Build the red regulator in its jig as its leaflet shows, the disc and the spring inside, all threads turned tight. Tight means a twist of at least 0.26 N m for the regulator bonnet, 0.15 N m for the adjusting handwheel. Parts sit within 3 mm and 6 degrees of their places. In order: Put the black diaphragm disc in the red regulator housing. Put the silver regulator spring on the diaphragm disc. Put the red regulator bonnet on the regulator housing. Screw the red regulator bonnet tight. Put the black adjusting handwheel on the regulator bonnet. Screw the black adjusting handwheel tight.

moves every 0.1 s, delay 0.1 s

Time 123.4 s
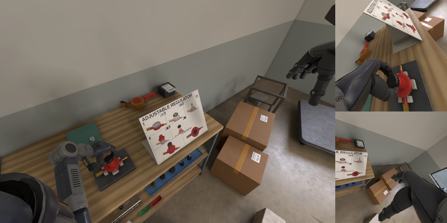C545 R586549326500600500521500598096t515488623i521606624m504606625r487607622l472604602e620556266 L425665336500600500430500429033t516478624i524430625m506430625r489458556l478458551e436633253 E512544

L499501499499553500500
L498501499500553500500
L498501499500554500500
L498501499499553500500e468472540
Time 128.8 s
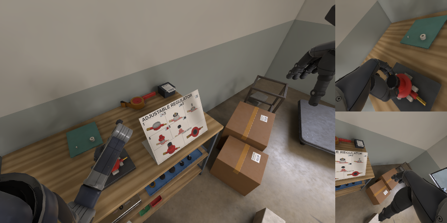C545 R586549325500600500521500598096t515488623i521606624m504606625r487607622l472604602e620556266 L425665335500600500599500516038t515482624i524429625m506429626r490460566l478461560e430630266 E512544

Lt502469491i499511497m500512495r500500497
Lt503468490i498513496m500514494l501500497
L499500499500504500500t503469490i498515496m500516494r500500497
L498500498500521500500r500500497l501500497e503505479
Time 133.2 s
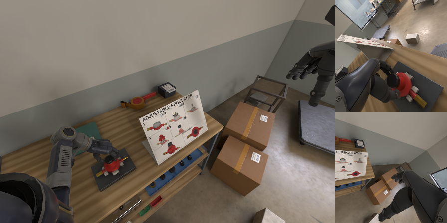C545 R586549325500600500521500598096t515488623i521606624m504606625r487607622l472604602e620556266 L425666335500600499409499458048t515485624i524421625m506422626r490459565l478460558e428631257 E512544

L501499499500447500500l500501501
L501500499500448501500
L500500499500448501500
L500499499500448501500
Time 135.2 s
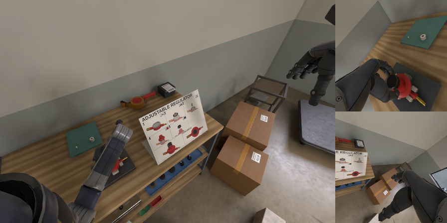C545 R586549325500600500521500598096t515488623i521606624m504606625r487607622l472604602e620556265 L425665335500600500599500516048t515485624i524421625m506422626r490460566l478461559e431631265 E512544

Lt500495500i500505500m500506500
hold
Li500505500m500506500
Lt500496500i500505500m500506500
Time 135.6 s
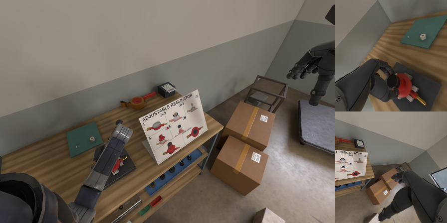C545 R586549326500600500521500598096t515488623i521606624m504606625r487607622l472604602e620556266 L425665335500600500599500516039t515481624i524426625m506427626r490460566l478461559e431630266 E512544

Lt500496500i500505500m500501500
Lt500501500i500505500
Lt500494499i500503499m500505498
Lt501482496i499508498m500511496r500500497l501500498
Lt502476494i498510497m500512496
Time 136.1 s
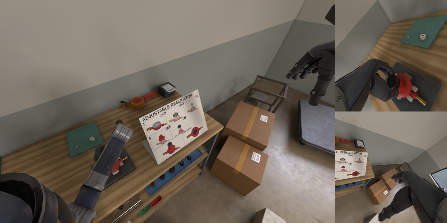C545 R586549325500600500521500598096t515488623i521606624m504606625r487607622l472604602e620556266 L425665335500600500599500516036t515480624i524429626m506429626r490460566l478461559e431630266 E512544

Lr500500497l501499497
L499500499500511500500i499511497m500512496r500500497l501500497e499501491
L499500498500529500500r500500497
L500500498500540499500i499511498r500500497l500500498e534512455
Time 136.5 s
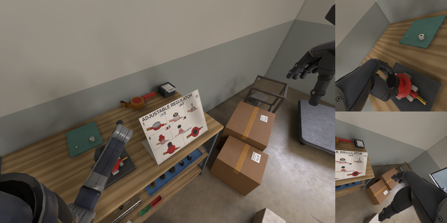C545 R586549325500600500521500598096t515488623i521606624m504606625r487607622l472604602e620556266 L425666335500600500600500502034t515479624i524430625m506430625r490460562l479461556e432632259 E512544

L500500499500540500500t501475493i498511497m499513496r500500497l500500498
L501500499501537500500t501472492i498513497m499514496l500500498
L501499500501536500500t501469490i498515496m499515495r500499497l500499498
L500499500501538501500m500516494l500499498
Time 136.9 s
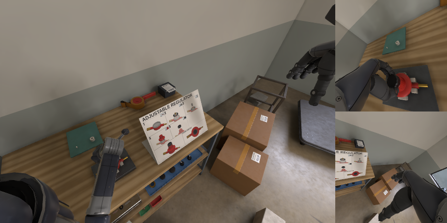C545 R586549326500600500521500598096t515488623i521606624m504606625r487607622l472604602e620556266 L425665335501600499584498446033t516478624i524430625m506430625r490460559l479461553e461634245 E512544

L499500499501541501500
L498500498501543500500r500499499l500499499
L498500499501544500500
L498500499500546500500
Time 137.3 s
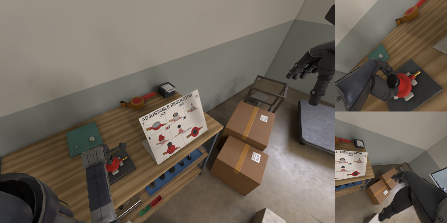C545 R586549326500600500521500598096t515488623i521606624m504606625r487607622l472604602e620556266 L424666335500600500536499407033t516478624i525430625m506430625r490459557l478459552e465633244 E512544

L499500499500550500500r499499499l500499499
L499500500500552500500
L498500500500553500500e441499517
L498500499500553499500
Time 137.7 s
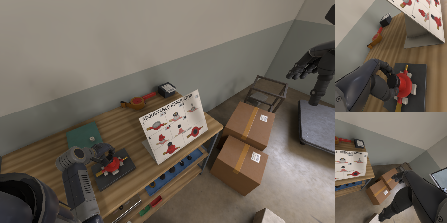C545 R586549326500600500521500598096t515488623i521606624m504606625r487607622l472604602e620556266 L425666336499600500461500408033t516478624i525430625m506430625r490458556l478458551e445634250 E512544

L498501498499552499500
L499501499499552500500
L499501499500553500500
L498501498499549500500e458476533
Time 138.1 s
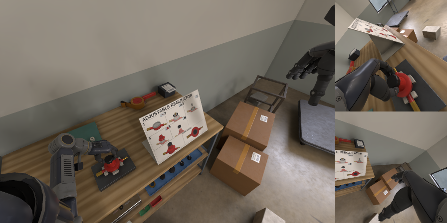C545 R586549326500600500521500598096t515488623i521606624m504606625r487607622l472604602e620556266 L425666336499600501407500464033t516478624i525430625m506430625r490458556l478458551e421628262 E512544

L498500498499541500500
L498500498499534500500
L498500498499529500500t496470490i498516496m500515495r500499500
L498500497499522501500
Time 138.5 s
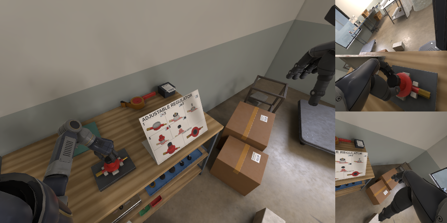C545 R586549325500600500521500598096t515488623i521606624m504606625r487607622l472604602e620556266 L425666336500600501403500523032t522478624i524429625m506431625r490458556l478458551e412620272 E512544

L498500497499512501500t493470490m500514495
Lt490470490i498517495
hold
Lt488470490
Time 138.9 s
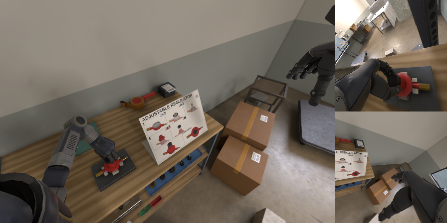C545 R586549325500600500521500598096t515488623i521606624m504606625r487607622l472604602e620556265 L425666336501600500407500536032t523477624i524429625m505432625r490457556l478458551e411619274 E512544

L497500497499505501500
L498500497499512501500t487470490
L498500497499514501500t486471490
L497500497499509501500t484470490
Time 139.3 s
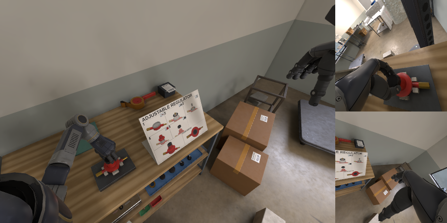C545 R586549325500600500521500598096t515488623i521606624m504606625r487607622l472604602e620556266 L425666336501600500412500547031t524477624i523429625m505432625r490457556l478458551e410617277 E512544

hold
Lt482471489i499517496
hold
Lt494484496i500509498m501508497
L498500499t499499500i500501500m500501500
Lt500501500i500499500m500499500
Lt499503500i500498500m500498500
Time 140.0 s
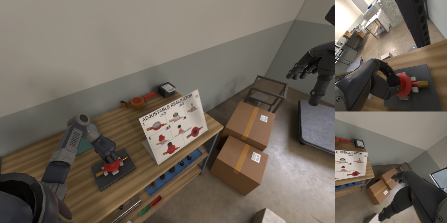C545 R586549325500600500521500598096t515488623i521606624m504606625r487607622l472604602e620556266 L425666336501600500412500548033t525477624i523428626m505430626r490457556l478458551e410617278 E512544

Lt499504500i500497500m500497500
Lt497508500i500494500m500493500r500501502l500501501
L499500498t495514500i500484499m501483499r500503503l500502504
Lt493513500i500485499m502483499r500502506l501503504
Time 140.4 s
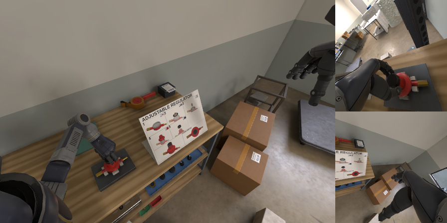C545 R586549325500600500521500598096t515488623i521606624m504606625r487607622l472604602e620556266 L425666336500600500413500549045t523483624i523422626m504424626r490458557l478459551e410616278 E512544

Lt494509500i500492500m502490499r500501504l501502505
Lt496504500m501498500r500500503
Li500502500r500500502
Lt499500500r500500502l500500502
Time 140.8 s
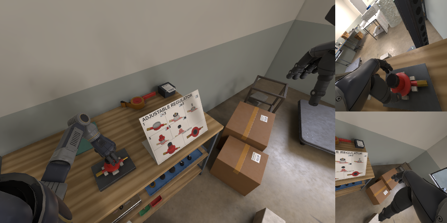C545 R586549325500600500521500598096t515488623i521606624m504606625r487607622l472604602e620556266 L425666336500600499413500550068t516495624i523412625m506412625r490460563l478461557e410616278 E512544

Lt499500500r500500502
Lr500500502l501500502e495496500
Lr500500502l501500502
Lr500500502e495496500
L500496499501499500500e493495500
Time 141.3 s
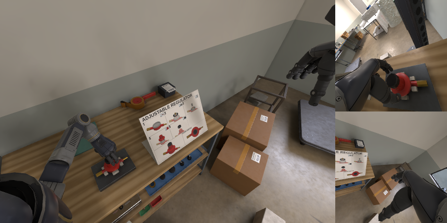C545 R586549325500600500521500598096t515488623i521606624m504606625r487607622l472604602e620556266 L425666335500600499413500550068t515495624i523412625m506412625r490460565l479461559e408615278 E512544

L500490499501497500500e491493498
L498482497500494500500e488492495
L495474492500491500500e483491489
L490471485500489500500e480490480
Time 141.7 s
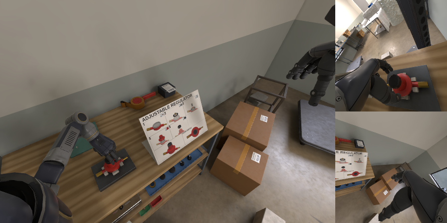C545 R586549325500600500521500598096t515488623i521606624m504606625r487607622l472604602e620556265 L424660335499600500410499544068t515495624i523412625m506412625r490460566l479461560e402612274 E512544

L484475476500489499500e479490471
L481482472500489499500e482490467
L482488474500489500500e487492469
L486492479499490500500e492495475
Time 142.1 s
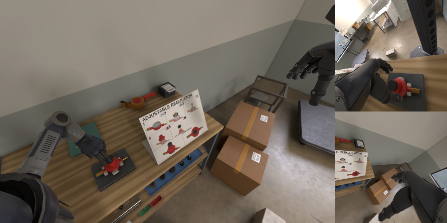C545 R586549325500600500521500598096t515488623i521606624m504606625r487607622l472604602e620556266 L417650325499600500404499527068t515495624i523412625m506412625r490460566l479461560e395608259 E512544

L490495485499492499500e497499482
L494497491500495500500e499500489
L498498496500498500500
hold
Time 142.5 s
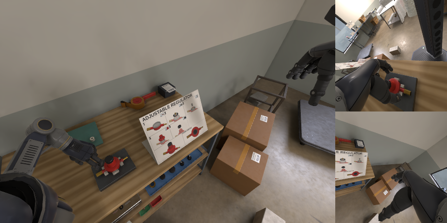C545 R586549326500600500521500598096t515488623i521606624m504606625r487607622l472604602e620556266 L413648320500600500402500517068t515495624i523412625m506412625r490460566l479461560e394608254 E512544

hold
hold
hold
hold
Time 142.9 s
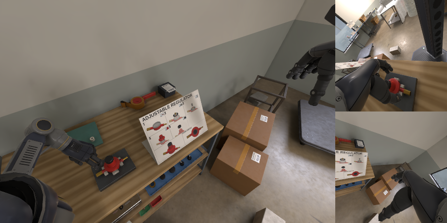C545 R586549326500600500521500598096t515488623i521606624m504606625r487607622l472604602e620556266 L413648320500600500402500517068t515495624i523412625m506412625r490460566l479461560e394608254 E512544

hold
hold
L500499498
hold
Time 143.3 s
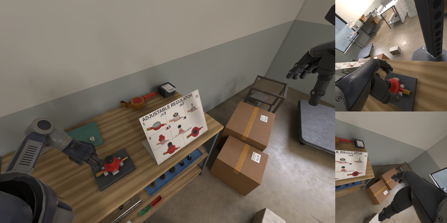C545 R586549326500600500521500598096t515488623i521606624m504606625r487607622l472604602e620556266 L413648320500600500402500517068t515495624i523412625m506412625r490460566l479461560e394608254 E512544

done
